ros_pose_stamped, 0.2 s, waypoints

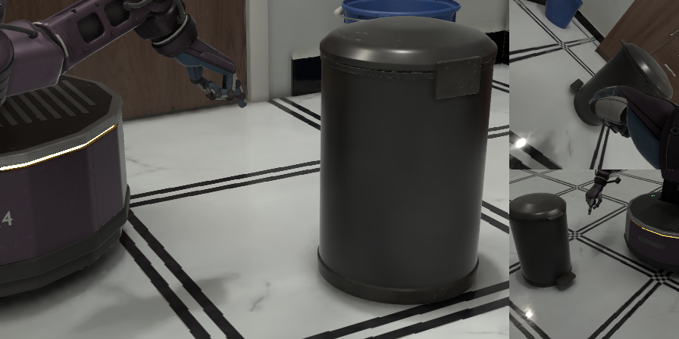R 308 -292 273, 0 0 -100, 100 0 0, 0, tips 29 68 79, 25 96 100, 5 34 60, -8 31 55, -19 30 54. Camera -160 -1354 622, 42 83 -35, 89 -46 -2
pose: {position: {x: 0.3083, y: -0.2920, z: 0.2730}, orientation: {x: -0.707, y: -0.707, z: -0.001, w: 0.001}}
gripper: {position: 0.0000}
thumb: {thumb_x: 0.0288, thumb_y: 0.0679, thumb_z: 0.0792}
index: {index_x: 0.0247, index_y: 0.0962, index_z: 0.1004}
middle: {middle_x: 0.0046, middle_y: 0.0336, middle_z: 0.0597}
ring: {ring_x: -0.0082, ring_y: 0.0313, ring_z: 0.0545}
little: {little_x: -0.0191, little_y: 0.0302, little_z: 0.0539}

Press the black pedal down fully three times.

pose: {position: {x: 0.3085, y: -0.2919, z: 0.2731}, orientation: {x: -0.707, y: -0.707, z: -0.001, w: 0.001}}
thumb: {thumb_x: 0.0279, thumb_y: 0.0664, thumb_z: 0.0797}
index: {index_x: 0.0239, index_y: 0.0927, index_z: 0.1021}
middle: {middle_x: 0.0046, middle_y: 0.0341, middle_z: 0.0548}
ring: {ring_x: -0.0079, ring_y: 0.0319, ring_z: 0.0496}
little: {little_x: -0.0179, little_y: 0.0309, little_z: 0.0473}
